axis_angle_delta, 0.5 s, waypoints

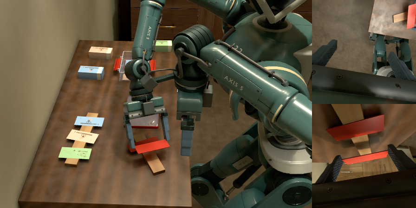R 340 126 53, -23 53 -82, -88 -47 -6, 98. L 239 341 282, 0 0 -100, 0 -100 0, 110. Base. Camera 256 1009 849, 6 -80 -60, -100 -9 1

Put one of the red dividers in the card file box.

right position: 2.3 -10.2 6.0; rotation: 0.35 -0.60 0.72 40.8; gripper: 9.6
left position: 0.0 0.0 0.0
base: 0.0 0.0 0.0
